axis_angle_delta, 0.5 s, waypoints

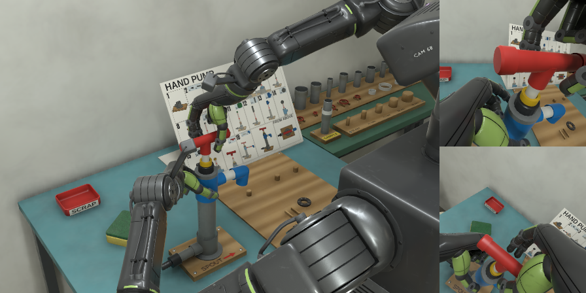R 490 69 313, -7 11 -99, 99 11 -5, 43, tips 17 18 124, 24 76 125, 6 75 125, -10 41 61, -22 40 56. L 491 83 206, -9 -78 -62, -99 12 -1, 41, tips 15 -8 124, 16 -85 126, 7 -44 72, -10 -41 63, -21 -39 57. Base. Camera -280 652 902, 66 -53 -53, -63 -78 0

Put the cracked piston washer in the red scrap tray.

right position: 0.1 0.0 1.5; rotation: -0.30 -0.95 -0.09 0.1; gripper: 4.3; thumb: -0.1 0.0 0.0; index: 0.0 0.0 0.0; middle: 0.1 0.0 0.0; ring: 0.0 0.0 0.3; little: 0.1 0.0 0.3
left position: -0.5 4.6 -0.1; gripper: 3.9; thumb: 0.0 -0.1 0.0; index: -0.1 0.0 0.0; middle: 0.0 0.0 0.2; ring: 0.0 0.0 0.3; little: 0.0 0.0 0.2
base: 0.0 0.0 0.0
